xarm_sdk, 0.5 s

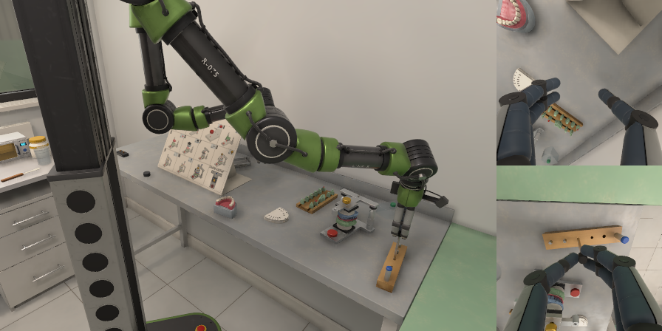R 685 -273 120, -4 -3 -100, -74 -68 5, 3, tips 0 -9 145, 12 10 146, -12 12 147. L 440 223 162, 0 0 -100, 34 94 0, 56, tips 0 37 146, 12 -36 146, -12 -36 147. Base. Camera 111 -877 639, 22 88 -41, 97 -24 0
right.set_servo_cartesian([684.9, -272.6, 120.4, 177.0, 0.1, -47.4])
right.set_gripper_position(22)
right.move_thumb(0.0, -9.0, 145.3)
right.move_index(11.5, 10.4, 146.4)
right.move_middle(-11.5, 12.4, 146.6)
left.set_servo_cartesian([439.6, 223.3, 161.6, 179.8, 0.0, 160.1])
left.set_gripper_position(378)
left.move_thumb(0.0, 37.3, 145.5)
left.move_index(11.5, -35.6, 146.4)
left.move_middle(-11.5, -36.1, 146.7)
base.move(0.0, 0.0, 0.0)

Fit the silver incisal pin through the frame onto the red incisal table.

right.set_servo_cartesian([670.5, -249.5, 185.9, 176.6, -0.3, -50.1])
right.set_gripper_position(1)
right.move_thumb(0.0, -5.4, 143.9)
right.move_index(11.5, 7.4, 145.4)
right.move_middle(-11.5, 7.9, 144.6)
left.set_servo_cartesian([439.5, 223.2, 161.7, 179.8, 0.1, 160.1])
left.set_gripper_position(379)
left.move_thumb(0.0, 37.1, 145.5)
left.move_index(11.5, -36.6, 146.2)
left.move_middle(-11.5, -36.6, 146.7)
base.move(-0.1, 0.2, 0.0)
